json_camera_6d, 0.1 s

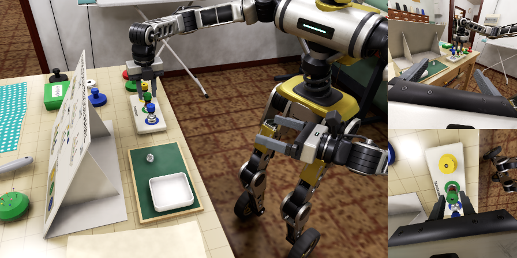R -157 -117 1054, -1 78 62, 94 -21 28, 35. L 187 1 765, -83 -30 47, 55 -40 73, 110. Base. Camera 656, 2 -78 -63
{"right": {"position": [-0.157, -0.117, 1.054], "rotation": [-0.348, -0.590, 0.728, 0.937, -0.207, 0.281], "gripper": 0.035}, "left": {"position": [0.187, 0.001, 0.765], "rotation": [0.035, -0.867, -0.496, 0.553, -0.397, 0.733], "gripper": 0.110}, "base": [0.000, 0.000, 0.000]}

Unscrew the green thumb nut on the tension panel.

{"right": {"position": [-0.157, -0.117, 1.055], "rotation": [-0.120, -0.621, 0.775, 0.993, -0.063, 0.103], "gripper": 0.020}, "left": {"position": [0.187, 0.000, 0.765], "rotation": [0.035, -0.867, -0.496, 0.552, -0.397, 0.733], "gripper": 0.110}, "base": [0.000, 0.000, 0.000]}
